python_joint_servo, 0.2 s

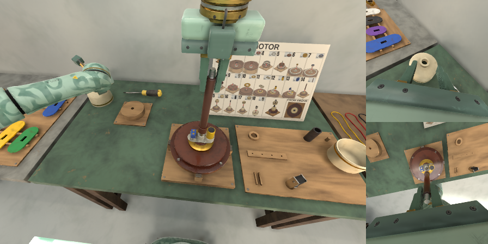R joints 121 16 -83 98 -111 124 41, 418 -23 312, 1 0 -100, 0 -100 0, 18. L joints 81 49 -84 84 51 -90 -62, 663 435 99, 58 56 -59, 70 -72 0, 49. Torso joints 290. Base. Head 6 50. Camera 162 8 495, 64 6 -77, 10 -100 0
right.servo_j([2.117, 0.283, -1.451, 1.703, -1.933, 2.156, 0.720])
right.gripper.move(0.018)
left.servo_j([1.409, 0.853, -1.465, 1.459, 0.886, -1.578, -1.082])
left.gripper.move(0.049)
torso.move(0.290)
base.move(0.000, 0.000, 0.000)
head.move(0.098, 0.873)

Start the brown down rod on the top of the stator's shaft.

right.servo_j([2.115, 0.279, -1.477, 1.660, -1.944, 2.145, 0.679])
right.gripper.move(0.000)
left.servo_j([1.410, 0.854, -1.465, 1.462, 0.886, -1.580, -1.081])
head.move(0.100, 0.874)
